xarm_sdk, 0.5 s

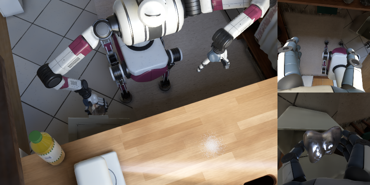R 354 -384 379, 42 24 -88, -3 97 26, 97, tips 0 -60 145, 23 57 147, 0 54 147, -23 47 146. L 500 250 832, 0 0 -100, 0 -100 0, 126, tips 0 76 145, 23 -74 147, 0 -74 147, -23 -74 147. Camera 1174 -339 2240, -42 12 -90, 31 95 -2
right.set_servo_cartesian([354.1, -383.9, 379.5, 163.6, 24.2, 174.7])
right.set_gripper_position(653)
right.move_thumb(0.0, -60.3, 144.9)
right.move_index(23.0, 57.1, 146.8)
right.move_middle(0.0, 54.2, 146.6)
right.move_ring(-23.0, 46.8, 146.3)
left.set_servo_cartesian([500.0, 250.1, 831.5, 179.8, -0.2, 0.1])
left.set_gripper_position(850)
left.move_thumb(0.0, 75.7, 144.9)
left.move_index(23.0, -74.1, 146.5)
left.move_middle(0.0, -74.1, 146.5)
left.move_ring(-23.0, -74.1, 146.5)

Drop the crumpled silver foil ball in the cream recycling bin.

right.set_servo_cartesian([404.3, -431.2, 354.3, 167.1, 43.1, 171.4])
right.set_gripper_position(554)
right.move_thumb(0.0, -56.2, 145.4)
right.move_index(23.0, 56.0, 146.9)
right.move_middle(0.0, 51.9, 146.8)
right.move_ring(-23.0, 43.1, 146.4)
left.set_servo_cartesian([500.0, 250.2, 831.4, 179.8, -0.2, 0.1])
